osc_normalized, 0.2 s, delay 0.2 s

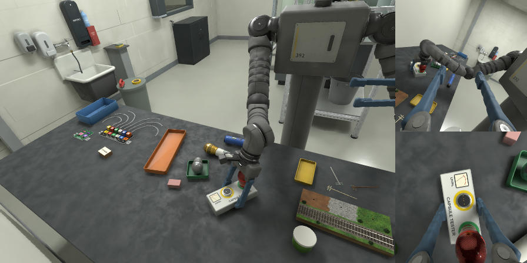R 700 -187 19, 28 -24 -93, -66 -75 0, 74. L 406 135 313, 7 -100 -7, -96 -9 26, 79. Camera 1146 -48 661, -70 -39 -60, -41 91 -11

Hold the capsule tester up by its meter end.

[0.001, 0.000, 0.025, 0.000, 0.000, 0.000, -0.04, 0.036, -0.035, -0.018, 0.005, 0.030, 0.014, 0.00]
